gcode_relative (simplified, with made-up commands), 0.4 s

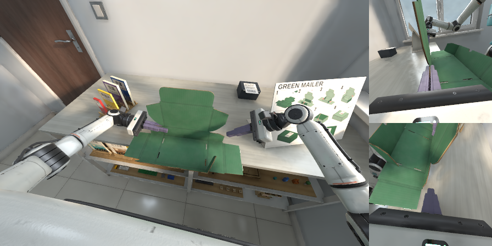R 530 -133 833, 15 61 -78, 97 5 23, 0. L 500 180 832, 3 -99 -17, -100 -3 1, 2. Base. Head 11 49. Camera 147 15 1315, 64 13 -75, 19 -98 0

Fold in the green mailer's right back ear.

T1 G91 G1 X-18.6 Y42.7 Z-8.8 A7.7 B0.2 C1.8 S0.0
T2 G91 G1 X0.0 Y0.0 Z0.0 A0.0 B0.0 C0.0 S0.4
